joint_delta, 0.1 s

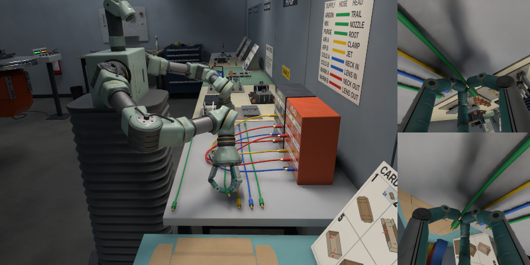R joints 60 57 -71 101 100 -130 82, 475 -446 32, 3 -44 -90, 100 9 -1, 4, tips 0 -15 133, 3 3 131, -8 7 132. L joints 74 37 -90 105 116 -138 115, 475 266 33, 3 44 -90, -99 10 2, 4, tips 0 15 132, 2 -3 131, -8 -7 131. Torso joints 394. Camera 464 -1283 553, -8 93 -35, 100 7 -5

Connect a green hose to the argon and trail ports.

R500500500500500500499496t500514491i485490486m514489488 L501499499500500499502496t500487491i486510487m513510488
